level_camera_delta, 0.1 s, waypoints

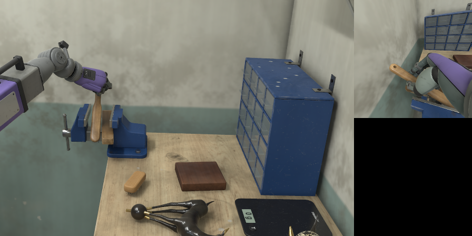R -236 491 1448, -1 71 71, 100 -3 3, 15, tips 15 33 121, 24 63 123, 6 63 122, -8 28 66, -17 31 58. Camera 1554, 2 37 93, 100 -6 0

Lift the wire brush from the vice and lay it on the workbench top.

R504418475544500502485t504530484i498482494m499483492r500501496l500501499
